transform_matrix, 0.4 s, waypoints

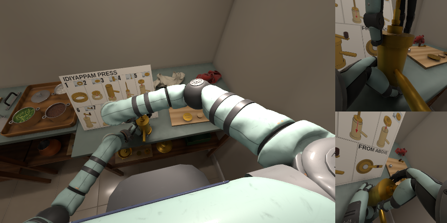R 412 34 121, 0 0 -100, 51 -86 0, 63, tips 13 2 104, 20 77 106, 6 77 106. L 406 24 16, -8 -77 -63, -99 12 -1, 53, tips 13 -8 104, 21 -70 105, 6 -78 105. Base. Head -13 54. Camera 76 -13 662, 55 -13 -83, -22 -98 1
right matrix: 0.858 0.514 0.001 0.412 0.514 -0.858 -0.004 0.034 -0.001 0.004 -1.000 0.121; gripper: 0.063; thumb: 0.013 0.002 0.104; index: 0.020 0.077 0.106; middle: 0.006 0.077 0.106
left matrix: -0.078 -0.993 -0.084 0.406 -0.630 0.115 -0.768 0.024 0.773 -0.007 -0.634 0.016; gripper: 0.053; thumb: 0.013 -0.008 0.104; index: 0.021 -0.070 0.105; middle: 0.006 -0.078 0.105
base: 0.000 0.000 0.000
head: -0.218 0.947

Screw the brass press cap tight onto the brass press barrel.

right matrix: 0.858 0.514 0.000 0.412 0.514 -0.858 -0.004 0.034 -0.002 0.003 -1.000 0.121; gripper: 0.045; thumb: 0.013 0.009 0.105; index: 0.019 0.072 0.105; middle: 0.006 0.071 0.105
left matrix: -0.074 -0.993 -0.089 0.406 -0.638 0.116 -0.761 0.022 0.766 0.000 -0.643 0.012; gripper: 0.038; thumb: 0.015 -0.035 0.099; index: 0.019 -0.064 0.105; middle: 0.005 -0.062 0.103
